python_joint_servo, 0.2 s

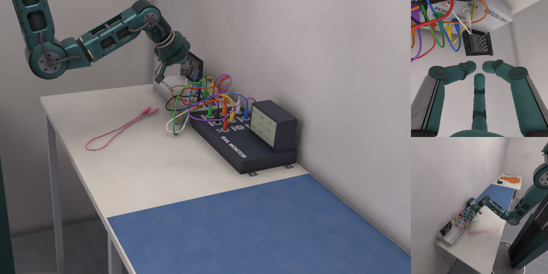R joints 26 3 114 5 -77 -87, 530 -95 182, 75 42 -51, -6 82 58, 12, tips 0 -15 153, 12 7 153, -12 7 153. Torso joints 779. Base. Camera -589 -1072 677, 71 54 -45, 63 -77 6
arm.servo_j([0.454, 0.058, 1.989, 0.086, -1.351, -1.519])
arm.gripper.move(0.012)
arm.move_thumb(0.000, -0.015, 0.153)
arm.move_index(0.012, 0.007, 0.153)
arm.move_middle(-0.012, 0.007, 0.153)
torso.move(0.779)
base.move(0.000, 0.000, 0.000)

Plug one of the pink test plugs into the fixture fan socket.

arm.servo_j([0.465, -0.005, 2.005, 0.185, -1.454, -1.193])
arm.gripper.move(0.001)
arm.move_thumb(0.000, -0.009, 0.153)
arm.move_index(0.008, 0.005, 0.153)
arm.move_middle(-0.008, 0.005, 0.153)
